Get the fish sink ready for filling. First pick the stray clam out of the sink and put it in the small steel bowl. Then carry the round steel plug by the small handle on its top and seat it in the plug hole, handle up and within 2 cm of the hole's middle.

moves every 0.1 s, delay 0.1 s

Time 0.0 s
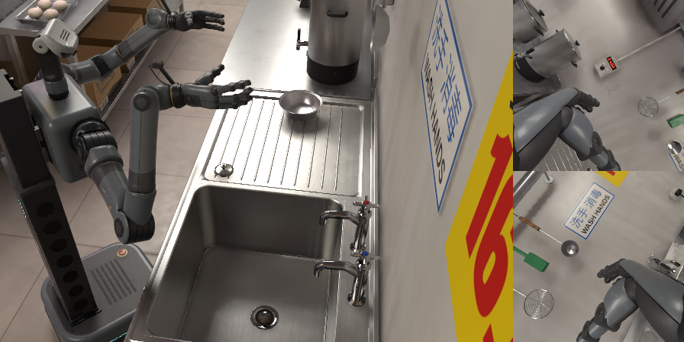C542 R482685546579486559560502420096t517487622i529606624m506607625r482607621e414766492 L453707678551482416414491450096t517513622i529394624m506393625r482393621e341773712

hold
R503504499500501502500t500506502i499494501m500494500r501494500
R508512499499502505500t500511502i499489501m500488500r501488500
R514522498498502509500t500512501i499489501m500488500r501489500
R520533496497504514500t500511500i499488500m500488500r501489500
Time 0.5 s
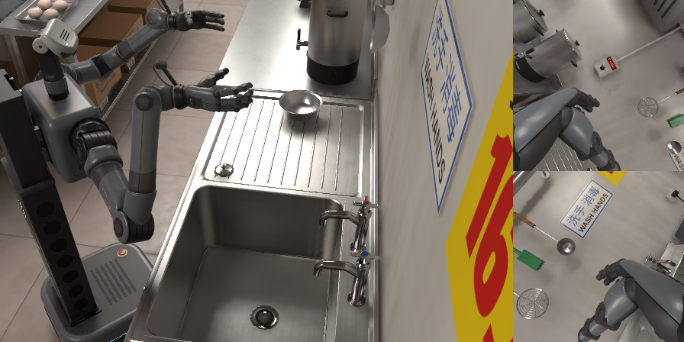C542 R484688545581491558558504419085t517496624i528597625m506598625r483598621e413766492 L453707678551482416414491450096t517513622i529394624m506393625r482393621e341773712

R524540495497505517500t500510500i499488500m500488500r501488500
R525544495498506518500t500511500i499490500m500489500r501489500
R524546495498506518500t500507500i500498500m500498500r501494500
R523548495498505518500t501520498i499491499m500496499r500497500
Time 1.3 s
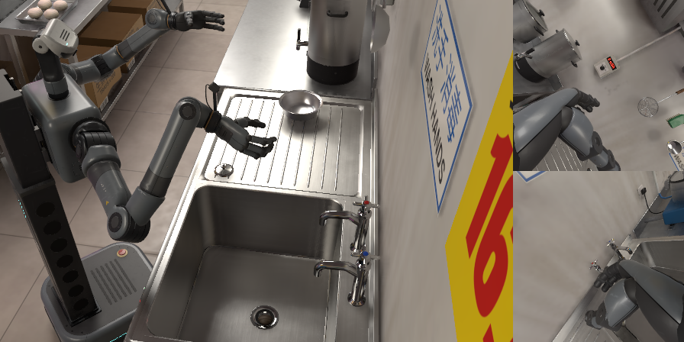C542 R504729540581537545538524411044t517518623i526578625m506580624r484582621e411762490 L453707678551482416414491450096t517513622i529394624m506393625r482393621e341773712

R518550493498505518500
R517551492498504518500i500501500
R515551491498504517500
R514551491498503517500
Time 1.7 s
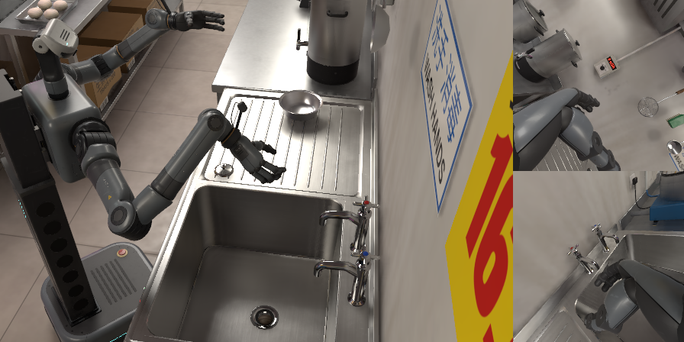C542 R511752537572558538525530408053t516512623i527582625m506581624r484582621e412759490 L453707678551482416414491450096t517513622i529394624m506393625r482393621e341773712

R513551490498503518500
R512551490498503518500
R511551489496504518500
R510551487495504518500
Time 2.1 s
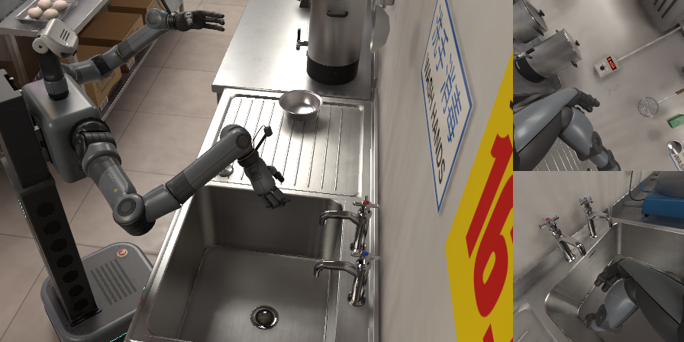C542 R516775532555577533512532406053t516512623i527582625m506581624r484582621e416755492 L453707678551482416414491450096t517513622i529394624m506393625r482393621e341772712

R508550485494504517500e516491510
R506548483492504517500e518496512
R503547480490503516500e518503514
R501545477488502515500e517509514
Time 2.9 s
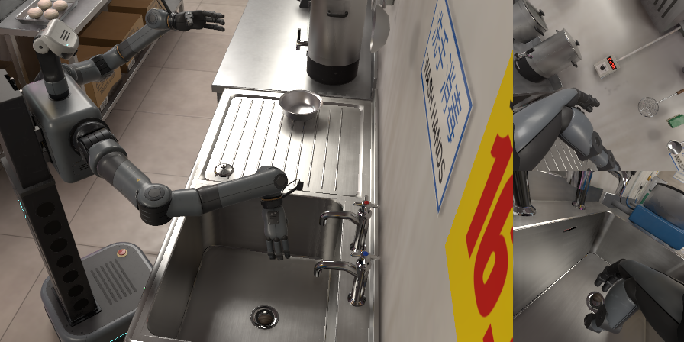C542 R516816513515599504497504400053t516512623i527582625m506581624r484582621e428755501 L454707678551482416414491450096t517513622i529394624m506393625r482393621e341773712

R483534461493489507500
R482535462496487506500e484498487
R482538466498487505500e484502488
R484542469499488504500e485506490
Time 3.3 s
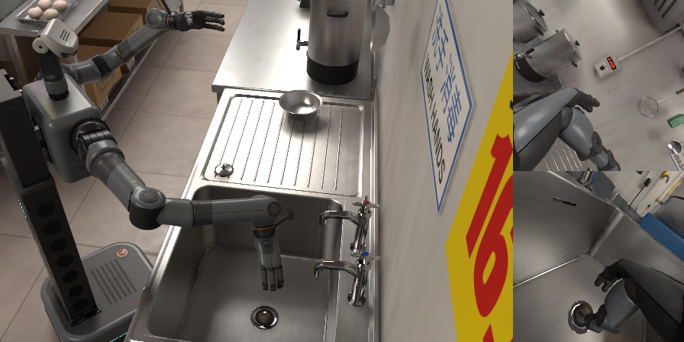C542 R508831496504600496514496401053t516512623i527582625m506581624r484582621e424755497 L453707678551482416414491450096t517513622i529394624m506393625r482393621e341773712

R487544477500490503500e491512495
R492542486501494501500e494519499
R496535492501497500500e497521502
R498526497500498500500
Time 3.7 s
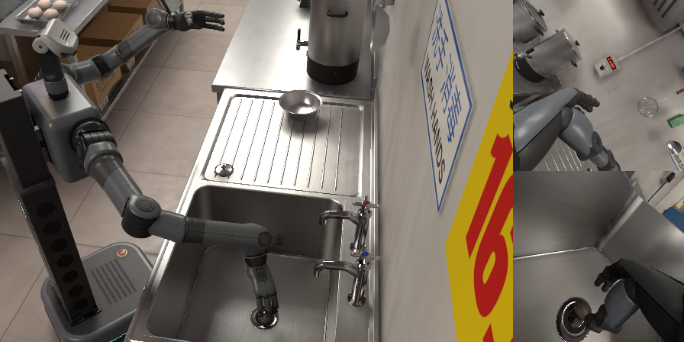C542 R503850487501600497526497404053t516512623i527582625m506581624r484582621e419760494 L454707678551482416414491450096t517513622i529394624m506393625r482393621e341772712

R499515499
hold
R500500500
hold
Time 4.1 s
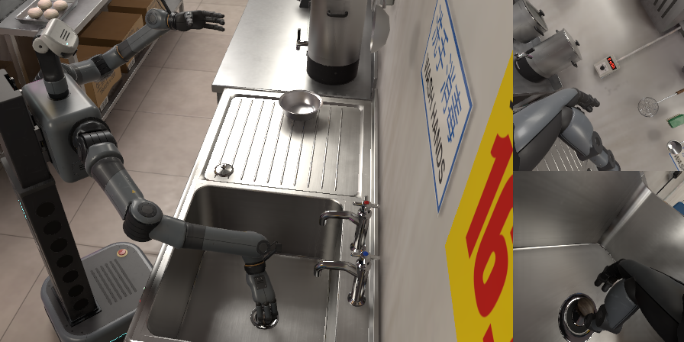C542 R503855487501600497528497404053t516512623i527582625m506581624r484582621e419765496 L453707678551482416414491450096t517513622i529394624m506393625r482393621e341772712

hold
R500505500
R500514500
R500520500
R500521500
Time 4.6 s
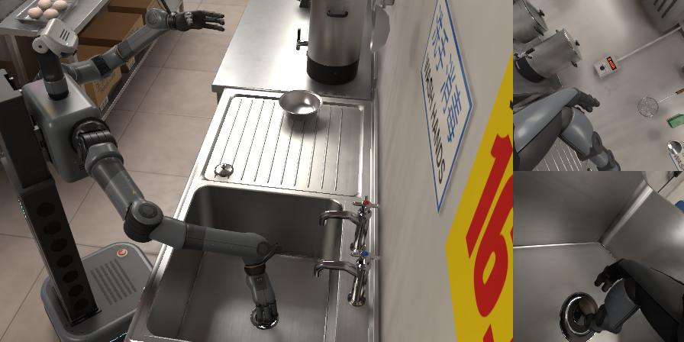C542 R503858486501600497527497404053t516512623i527582625m506581624r484582621e419767496 L453707678551482416414491450096t517513622i529394624m506393625r482393621e341773712

R500519500
R499515499
R500509500
hold
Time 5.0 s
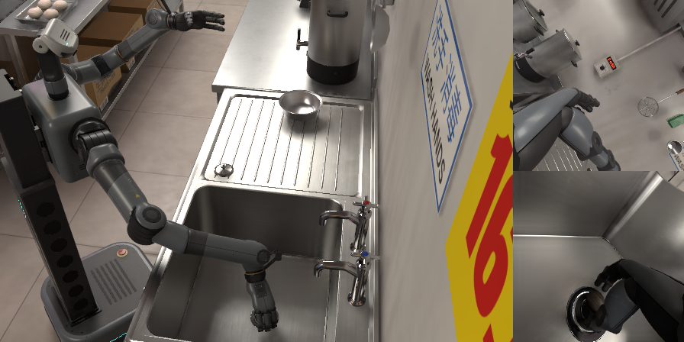C542 R503866487501600497527497404053t516512623i527582625m506581624r484582621e420772499 L454707678551482416414491450096t517513622i529394624m506393625r482393621e341772712

hold
Rt501501500i500499500
R500501500t500506500i500495500m500495500r500495500
R500502500
Ri500495500r500495500
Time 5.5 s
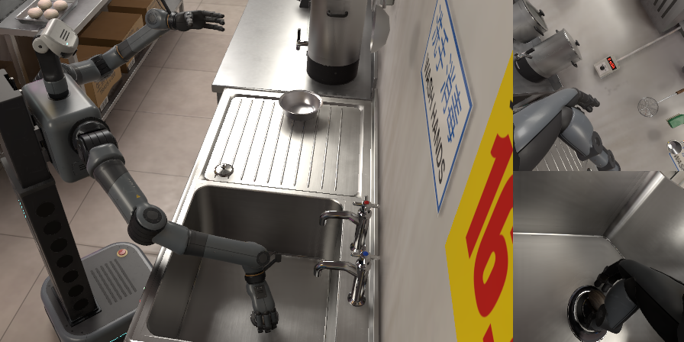C542 R503867487501600497528497404048t516514623i526579625m506579624r484580621e420773499 L453707678551482416414491450096t517513622i529394624m506393625r482393621e341772712

Rt501504500i500495500m500496500r500495500
R500502499499501500500t501504500i500495500m500496500r500495500
Ri500495500m500496500r500495500
Rt500505500i500495500m500496500r500495500
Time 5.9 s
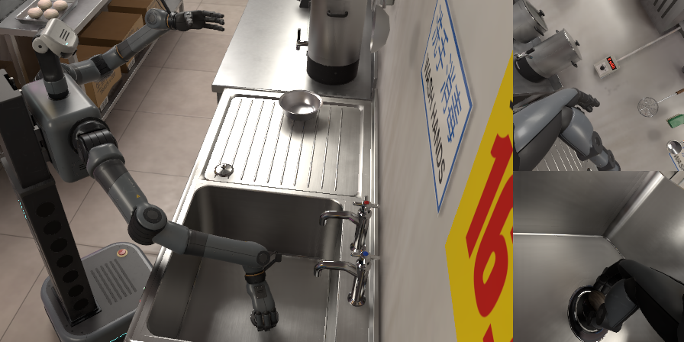C542 R503867487501600497527496404040t516516623i526573625m506574624r485573621e421773500 L453707678551482416414491450096t517513622i529394624m506393625r482393621e341773712

Ri500495500m500496500r500495500
Rt500505500i500495500m500496500r500494500
R499498499t501505500i500495500m500496500r500494500
R499490499t501506500i500495500m500496500r501494500
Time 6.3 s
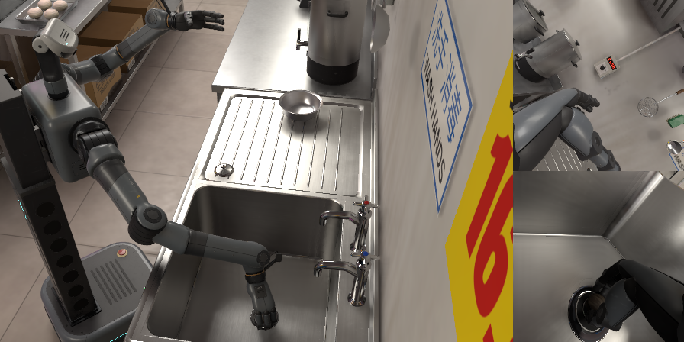C542 R503867487501600497527496404032t516519624i525567625m506569624r486567621e421773500 L453707678551482416414491450096t517513622i529394624m506393625r482393621e341773712

R501479501t501500500i500499500m500496500r501494500
R501469502499500500500t500504499i500498499m500500499r500498500
R503461504498499500500t500509499i500496499e499479492
R505454505497499500500
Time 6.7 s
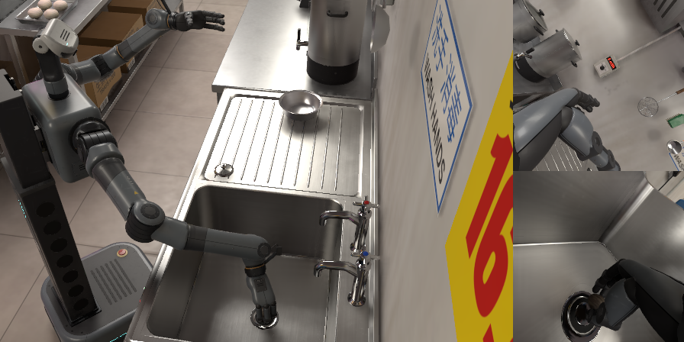C542 R504857487502600495527495404030t517520624i525566625m506567624r486561621e420767497 L454707678551482416414491450096t517513622i529394624m506393625r482393621e341773712

R508451508496499500500t501508499i500495499m500498500r500499500
R511449511494499499500m500496500
R514449515493499499500
R515451518493499499500m500497499
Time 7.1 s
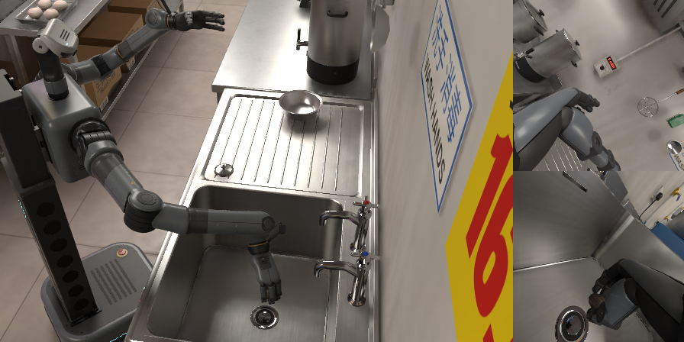C542 R508836490503599488528488405029t516522624i525566625m506568625r486561621e421755495 L453707678551482416414491450096t517513622i529394624m506393625r482393621e341773712

R517453522492498499500
R518455524492497498500e511494508
R519458528492495498500e512500508
R519461531493494498500
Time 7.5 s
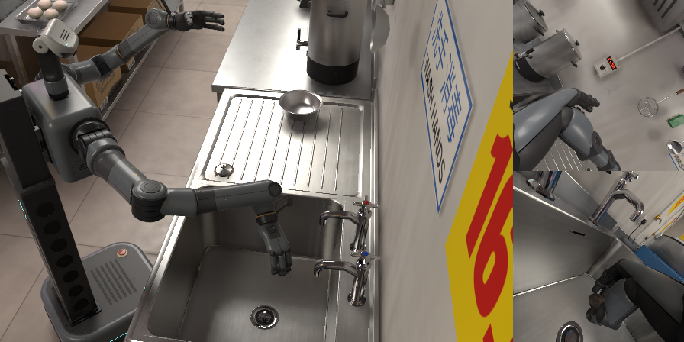C542 R515816500506597477531476408029t516521624i525566625m506568624r486560621e426749498 L453707678551482416414491450096t517513622i529394624m506393625r482393621e341773712

R519463535494493498500
R517465537494492498500
R515468540496490498500e513497512
R514471543498488498500e512495511
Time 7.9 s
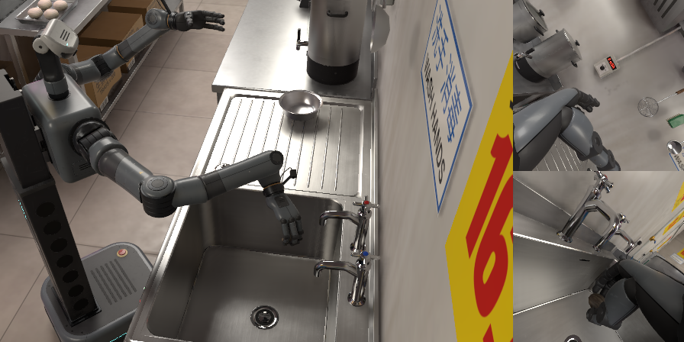C542 R523800515512594469540467415029t516521624i525566625m506568624r486560621e431749503 L454707678551482416414491450096t517513622i529394624m506393625r482393621e341773712

R511473545500486498500
R509476546501485498500
R507479547502485498500
R506480549503484498500
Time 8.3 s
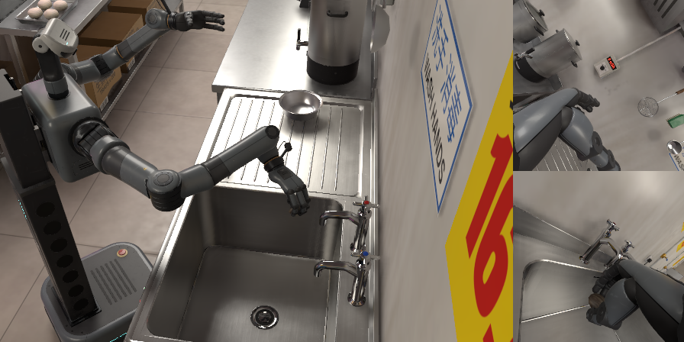C542 R529789535521594472556465425029t516521624i525566625m506568624r486560621e436748507 L453707678551482416414491450096t517513622i529394624m506393625r482393621e341772712

R505482550504483498500
R504484550504483498500
R502486550504483498500
R502487551504483498500e509509513
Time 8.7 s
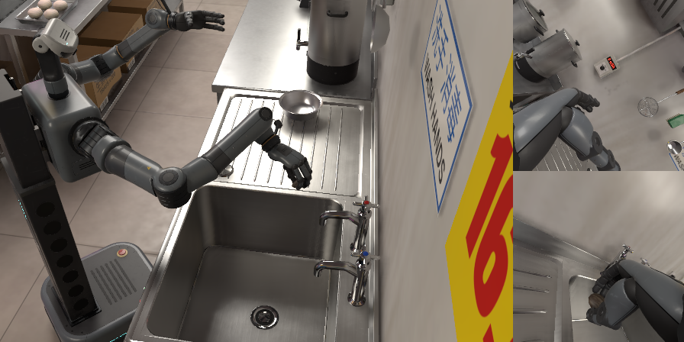C542 R531781557529594483572467439029t516521624i525566625m506568624r486560621e439749511 L453707678551482416414491450096t517513622i529394624m506393625r482393621e341772712

R501489551504483499500e509510513
R501490552504483499500e510511516
R501491552504483498500
R501492552504484498500
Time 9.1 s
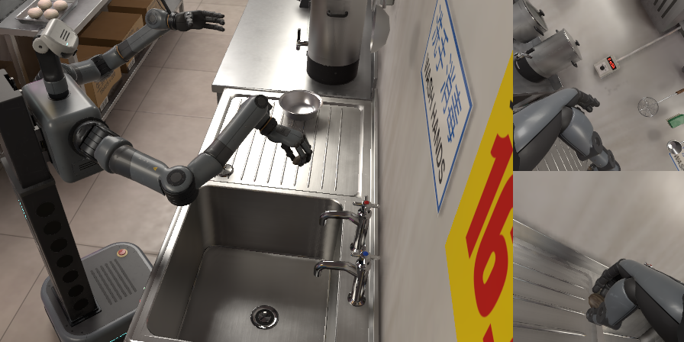C542 R532776580533594496585469458029t516521624i525566625m506568624r486560621e443753518 L454707678551482416414491450096t517513622i529394624m506393625r482393621e341773712

R500493552504485499500
R500493551504485499500
R500494552503485499500
R500495552503485499500
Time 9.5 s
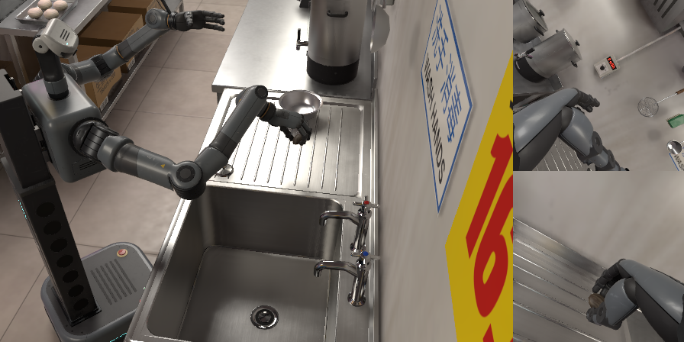C542 R532773603534594509592469477029t516521624i525566625m506568624r486560621e448756527 L454707678551482416414491450096t517513622i529394624m506393625r482393621e341772712

R500496553503486499500e509509529
R501496553503487499500
R501497553503487499500
R502497553503487499500
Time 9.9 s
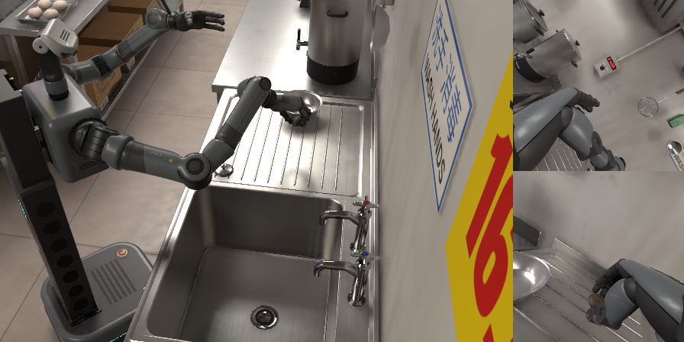C542 R532772626532593519595469495029t516521624i525566625m506568624r486560621e452759540 L454707678551482416414491450096t517513622i529394624m506393625r482393621e341773712

R502499553503487500500
R503501552503488500500
R504503552503489500500
R505504552504490500500e498501541
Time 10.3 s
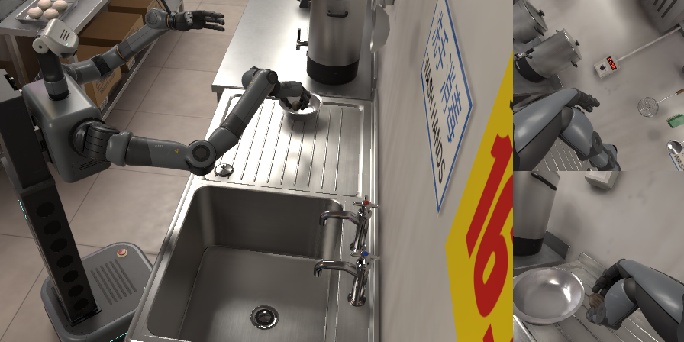C542 R533772649527592528594469511029t516521624i525566625m506568624r486560621e454759555 L453707678551482416414491450096t517513622i529394624m506393625r482393621e341773712

R507507546503491500500
R508510539502493499500
R508510528e496490526
R507509517501499500500e497490519
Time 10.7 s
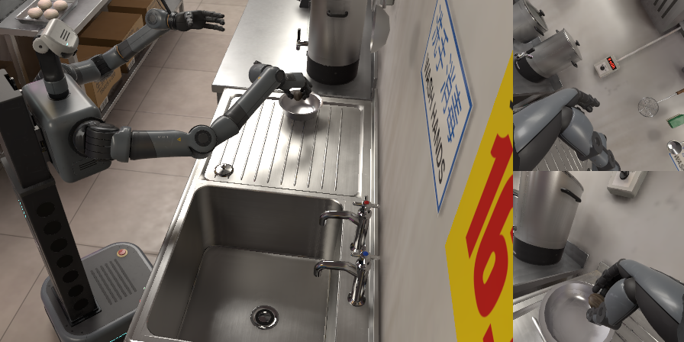C542 R536775669523591533592468522029t516521624i525566625m506568624r486560621e453758572 L454707678551482416414491450096t517513622i529394624m506393625r482393621e341773712

R505505507
R502502502501500500500
hold
hold
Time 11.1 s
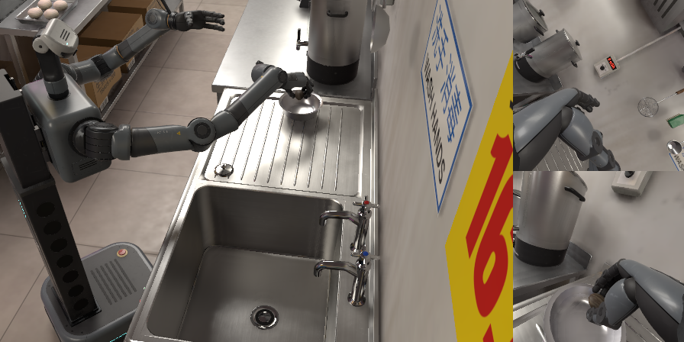C542 R537777672523591534592468522029t516521624i525566625m506568624r486560621e452755578 L454707678551482416414491450096t517513622i529394624m506393625r482393621e341772712

R502508502
R504517504
R505525506
R506527506e496501510
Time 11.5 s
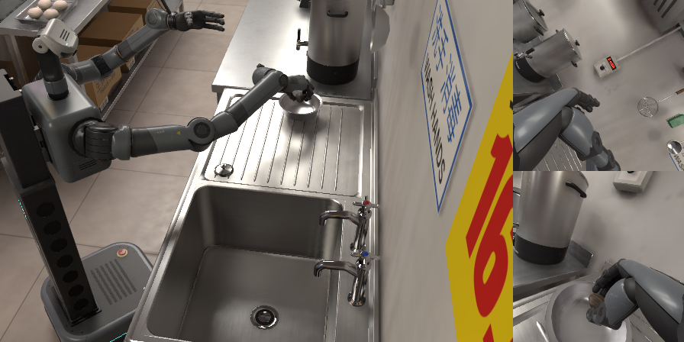C542 R539782673523591534592468522029t516521624i525566625m506568624r486560621e452756579 L453707678551482416414491450096t517513622i529394624m506393625r482393621e341773712

R504526504e497501508
R502521502
R500517501501500500500
R500512500
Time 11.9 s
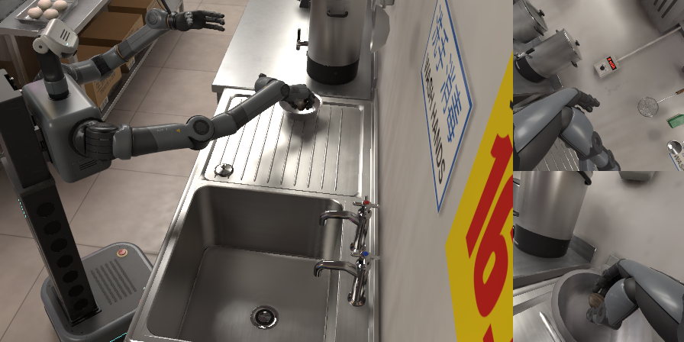C542 R540792675523591535592468522029t516521624i525566625m506568624r486560621e450757583 L454707678551482416414491450096t517513622i529394624m506393625r482393621e341773712

R501507499
R500502500
hold
hold
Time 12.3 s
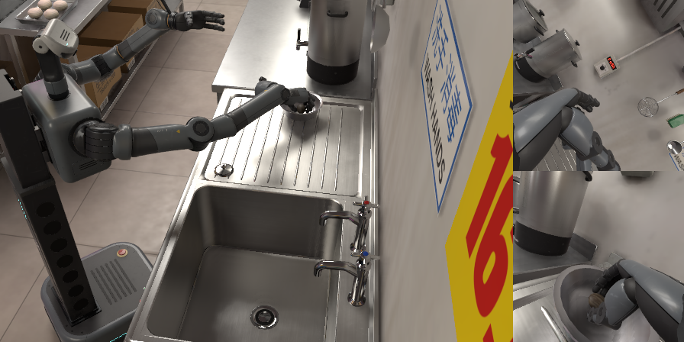C542 R540795675523591535592468522029t516521624i525566625m506568624r486560621e450758583 L453707678551482416414491450096t517513622i529394624m506393625r482393621e341773712

Rt500505499i500496499
R500499500t500502500i500499500m500499500
Rt500499500i500501500m500501500r500501500
Rt500499500i500502500m500502500r500502500
Rt500498500i500502500m500502500r500503500
Rt500498500i500502500m500503500r500503500
Rt500495500i501507500m500505500r499507500
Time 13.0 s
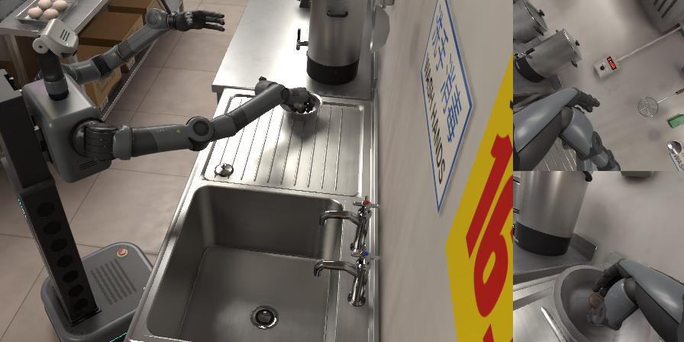C542 R540795675523591535592468522032t516520624i525568625m506570625r486562621e450758584 L453707678551482416414491450096t517513622i529394624m506393625r482393621e341773712

Ri501508500m500505500r499511500
Rt501496500m500504500r499511500
Rt501497500
hold
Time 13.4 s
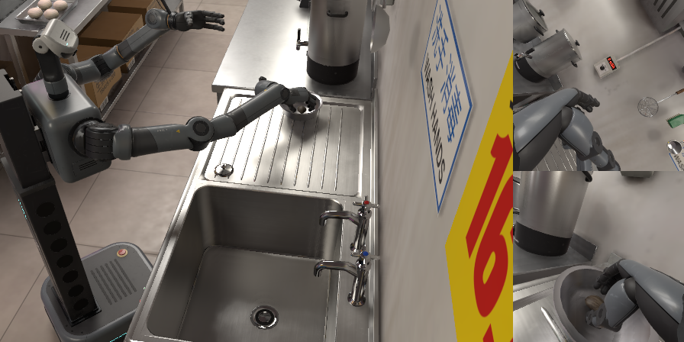C542 R540794675523591535592468522042t517516624i526576625m506575625r485573621e450758584 L453707678551482416414491450096t517513622i529394624m506393625r482393621e341773712

hold
R500500500
hold
R500498500t499498500
R499490499
R497481496t499501500
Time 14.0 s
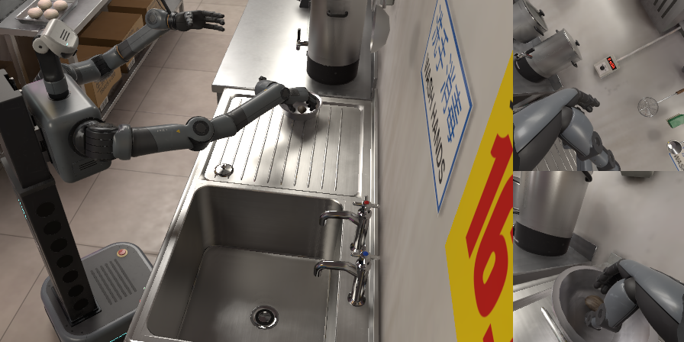C542 R540794675523591535592468522045t517514624i526576625m506576625r485576621e450758584 L454707678551482416414491450096t517513622i529394624m506393625r482393621e341773712

R492471491500501499500t500503500
R487465485499502500500
R481464478499503500500t500502500
R476468472499504500500
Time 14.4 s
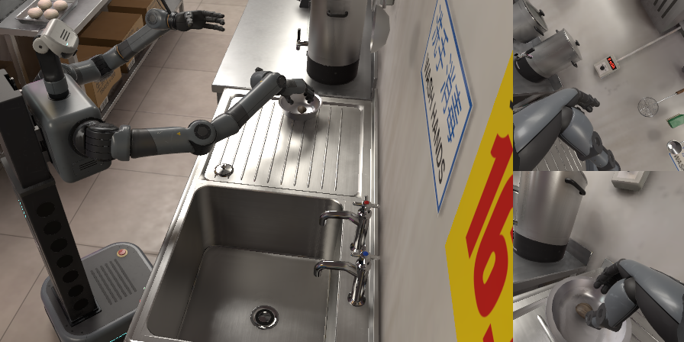C542 R536781671525591534592467520043t517516624i526576625m506576625r485576621e453756576 L453707678551482416414491450096t517513622i529394624m506393625r482393621e341773712

R471475467499504500500e505500457
R468479464498504500500e502501457
R466485462497505500500
R465489461497506500500
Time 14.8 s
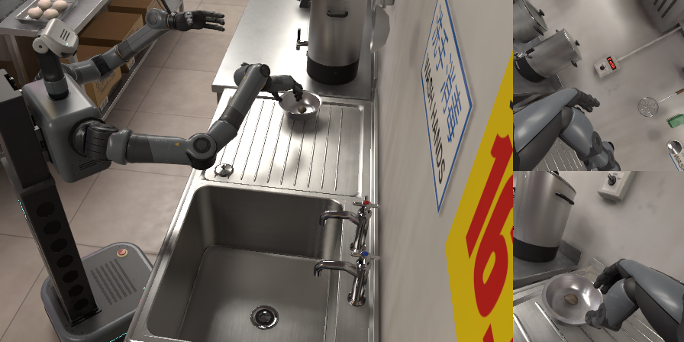C542 R524770656528591531593466515043t517517624i526576625m506576625r485576621e455755558 L454707678551482416414491450096t517513622i529394624m506393625r482393621e341773712

R465492460496506501500
R465495460495505501500
R465498459494505501500
R466499460493505502500e491491468
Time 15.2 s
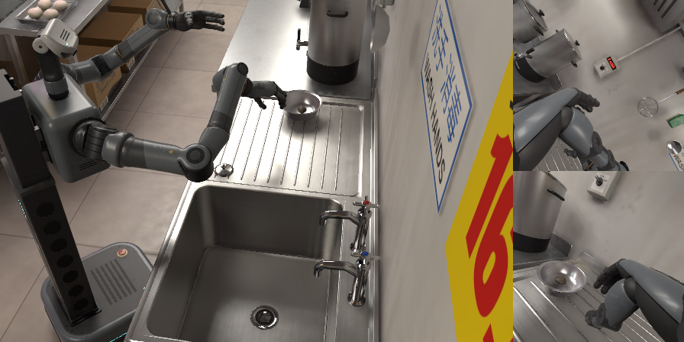C542 R509767639531592524594466509043t517517624i526576625m506576625r485576621e453752541 L453707678551482416414491450096t517513622i529394624m506393625r482393621e341773712

R466500460492505502500e491490472
R466502460490505502500e491487473
R467504460489504502500e489487475
R467503460489504503500
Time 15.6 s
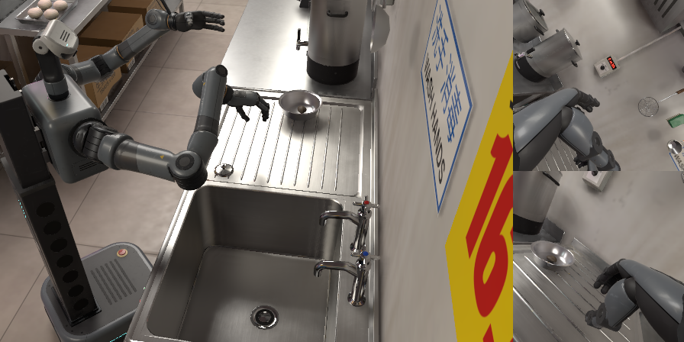C542 R494768621531595510595469506043t517517624i526576625m506576625r485576621e449748528 L454707678551482416414491450096t517513622i529394623m506393625r482393621e341773712

R466507460488505503500
R467508461488505503500
R468512461487504503500
R470515462487504503500
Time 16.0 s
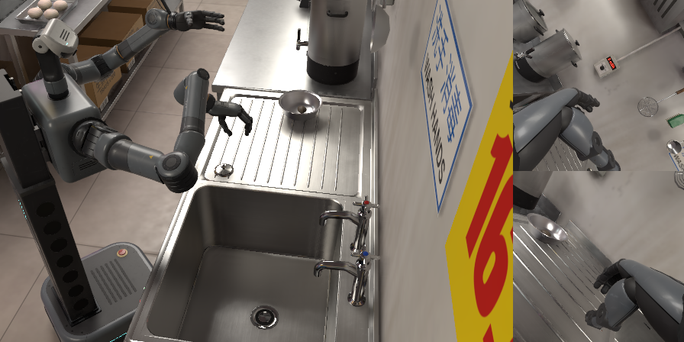C542 R480771603528596492596473504043t517517624i526576625m506576625r485576621e443740517 L453707678551482416414491450096t517513622i529394623m506393625r482393621e341773712

R474517468488503503500
R480519475490503502500
R487519485494502502500
R494517492497501501500
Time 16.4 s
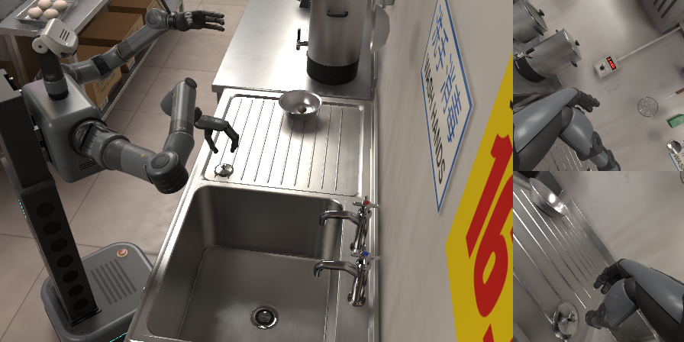C542 R469779590525594477597476504043t517517624i526576625m506576625r485576621e437735511 L453707678551482416414491450096t517513622i529394623m506393625r482393621e341773712

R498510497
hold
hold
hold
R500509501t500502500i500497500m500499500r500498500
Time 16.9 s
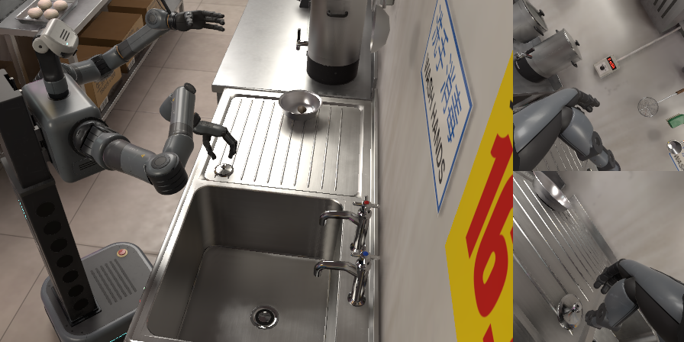C542 R468782589524594475597476504043t517517624i526576625m506576625r485576621e437735511 L453707678551482416414491450096t517513622i529394623m506393625r482393621e341772712

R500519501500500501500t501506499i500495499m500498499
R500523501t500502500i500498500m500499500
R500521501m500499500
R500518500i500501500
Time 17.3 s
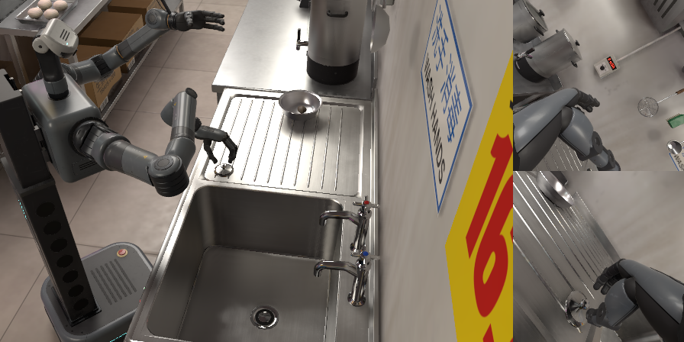C542 R468789589523594475597477504036t517521623i526573625m506575624r485574621e438738511 L454707678551482416414491450096t517513622i529394623m506393625r482393621e341772712

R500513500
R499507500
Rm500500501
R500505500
